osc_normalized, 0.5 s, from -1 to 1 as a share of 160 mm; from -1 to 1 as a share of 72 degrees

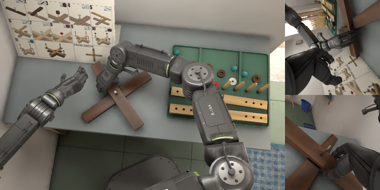R 521 -41 41, -7 -2 -100, -25 97 -1, 38, tips 13 11 105, 18 62 105, 4 61 105, -11 61 102, -23 60 92. L 578 64 174, 83 -21 -51, 26 97 2, 49, tips 13 -8 104, 18 -70 106, 3 -70 105, -10 -71 102, -23 -73 91. Base. Camera 187 -37 1130, 23 -10 -97, -40 -92 0

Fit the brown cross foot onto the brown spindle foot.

[-0.001, 0.001, -0.079, 0.000, 0.000, 0.000, 0.43, 0.000, 0.000, 0.000, 0.000, 0.000, 0.000, 0.000, 0.000, 0.000, 0.000, 0.000, 0.000, 0.000, 0.000, 0.000, 0.000, 0.000, 0.000, 0.000, 0.000, 0.000, -0.23, 0.000, 0.000, 0.000, 0.000, 0.000, 0.000, 0.000, 0.000, 0.000, 0.000, 0.000, 0.000, 0.000, 0.000, 0.000, 0.000, 0.000, 0.000]
